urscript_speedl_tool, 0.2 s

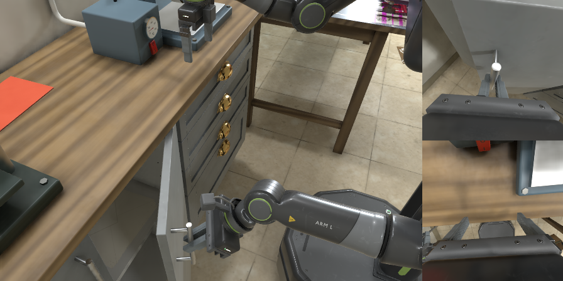R -40 443 801, 0 100 0, 42 0 91, 110. L -55 654 345, -71 71 -2, -3 0 100, 12. Camera 1344, -1 71 71, 100 2 0

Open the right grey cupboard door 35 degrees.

speedl(in_tool([0.000, 0.001, 0.000, 0.00, 0.00, 0.00]), a=5) # right
rq_move(0) # right
speedl(in_tool([-0.094, 0.022, -0.096, 0.31, 0.00, -0.31]), a=5) # left
rq_move(254) # left
